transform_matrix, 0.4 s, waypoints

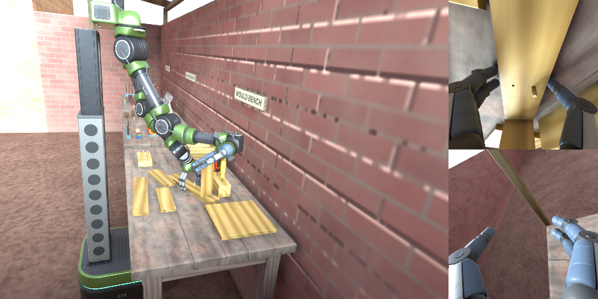R 304 -727 355, -88 -37 -31, -18 84 -51, 94, tips 0 -56 145, 12 55 147, -12 55 146. L 392 -229 18, 6 -16 -98, 92 38 -1, 79, tips 0 48 146, 12 -49 146, -12 -48 147. Base. Camera 13 -1671 745, 35 88 -31, 94 -34 8
right matrix: -0.448 -0.175 -0.877 0.304 0.397 0.839 -0.371 -0.727 0.801 -0.514 -0.306 0.355; gripper: 0.094; thumb: 0.000 -0.056 0.145; index: 0.012 0.055 0.147; middle: -0.012 0.055 0.146
left matrix: -0.377 0.924 0.061 0.392 0.910 0.381 -0.165 -0.229 -0.176 -0.006 -0.984 0.018; gripper: 0.079; thumb: 0.000 0.048 0.146; index: 0.012 -0.049 0.146; middle: -0.012 -0.048 0.147
base: 0.000 0.000 0.000

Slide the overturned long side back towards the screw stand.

right matrix: -0.448 -0.176 -0.877 0.304 0.397 0.840 -0.371 -0.727 0.801 -0.514 -0.306 0.355
left matrix: -0.376 0.924 0.066 0.393 0.910 0.381 -0.162 -0.228 -0.175 -0.001 -0.985 0.017; gripper: 0.073; thumb: 0.000 0.046 0.146; index: 0.012 -0.042 0.147; middle: -0.012 -0.045 0.147
